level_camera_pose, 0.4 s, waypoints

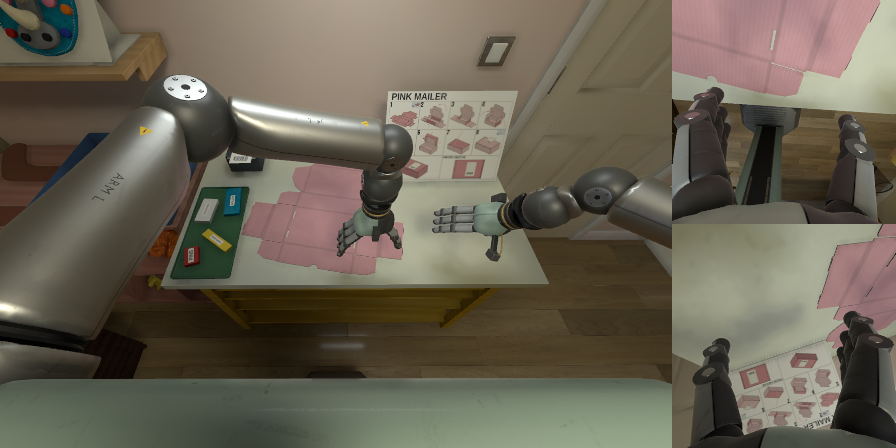R 338 589 399, -19 89 42, -97 -25 8, 126, tips 0 -75 145, 23 74 147, 0 74 147, -23 74 147. L 83 595 351, 0 100 0, 100 0 0, 126, tips 0 76 145, 23 -74 147, 0 -74 147, -23 -74 147. Base. Head 0 55. Camera 731, 0 82 57, 100 0 0
R585647350481589542403475508126t500500500i500500500m500500500r500500500 L521649338500600500600500500126t500500500i500500500m500500500r500500500 B500500500 E500500

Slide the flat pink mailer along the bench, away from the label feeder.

R584643361485585551403478507126 L521649338500600500600500501126 E499500
